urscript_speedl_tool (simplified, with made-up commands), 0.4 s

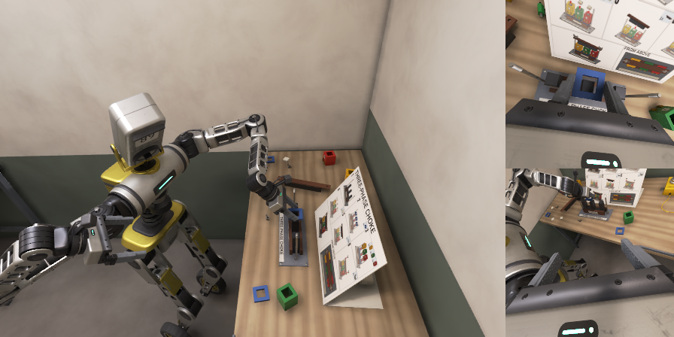R -361 594 477, 66 58 48, 51 13 -85, 110. L 93 843 760, 65 76 -4, -7 0 -100, 53. Base. Camera 988, -5 63 78, 100 8 0

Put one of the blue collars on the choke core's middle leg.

right: speedl(in_tool([0.000, 0.000, 0.000, 0.00, 0.00, 0.00]), a=5)
right: rq_move(0)
left: speedl(in_tool([-0.016, 0.004, 0.018, 0.00, 0.00, 0.00]), a=5)
left: rq_move(156)
set_base([0.000, 0.000, 0.000])
